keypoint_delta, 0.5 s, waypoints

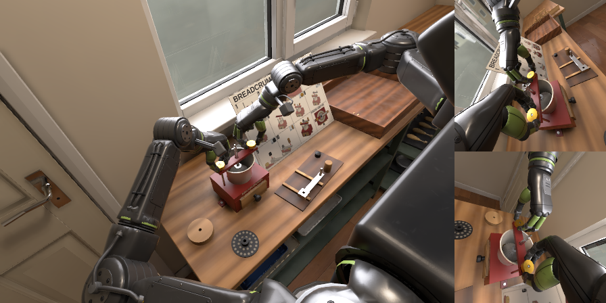R 6 504 557, 0 100 0, -100 0 -3, 21, tips 13 29 124, 24 64 125, 6 65 125, -10 41 58, -22 41 52. L -90 503 479, 0 100 0, -53 0 -85, 20, tips 18 -29 124, 24 -64 125, 6 -64 125, -10 -42 57, -21 -40 52. Base. Camera 682, -9 69 72, 99 13 0

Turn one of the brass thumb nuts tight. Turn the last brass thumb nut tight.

R499500500482500485520500516t506514496i498493498m500495498r500502498l500500499 L499501500495499529502499473t495488497i499506498m500505498r500500500l500500500 B500500500
